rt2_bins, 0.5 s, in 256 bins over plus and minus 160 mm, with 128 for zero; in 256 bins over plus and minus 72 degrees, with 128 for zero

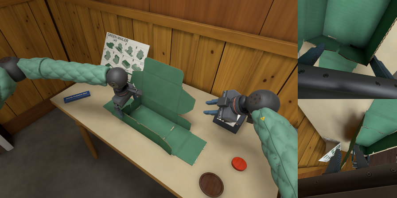R 891 -242 179, 13 75 -65, -86 -24 -44, 33. L 775 109 74, 19 1 -98, -98 -6 -19, 110. Base. Camera 360 -347 697, 57 45 -69, 60 -80 -2

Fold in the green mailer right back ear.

0 132 142 44 128 128 128 255 128 128 128 128 128 128 0 128 128 128
